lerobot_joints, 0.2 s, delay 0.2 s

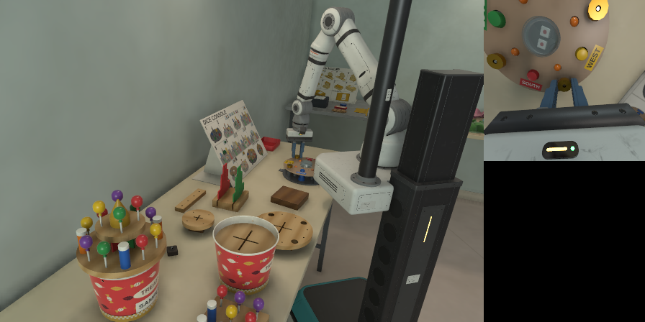R joints -20 39 126 0 15 -149, 447 140 67, -1 0 -100, 21 98 0, 24. Torso joints 541. Base. Camera -899 778 642, 89 -25 -39, -25 -97 4
{"j1.pos": -19.9, "j2.pos": 38.9, "j3.pos": 126.2, "j4.pos": 0.4, "j5.pos": 15.2, "j6.pos": -148.5, "grip.pos": 22, "t1.pos": 540.7, "forward.pos": 0.0, "left.pos": 0.0, "turn_left.pos": 0.0}

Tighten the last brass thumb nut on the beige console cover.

{"j1.pos": -19.8, "j2.pos": 39.0, "j3.pos": 126.2, "j4.pos": 1.0, "j5.pos": 15.0, "j6.pos": -113.8, "grip.pos": 0, "t1.pos": 540.7, "forward.pos": 0.0, "left.pos": 0.0, "turn_left.pos": 0.0}
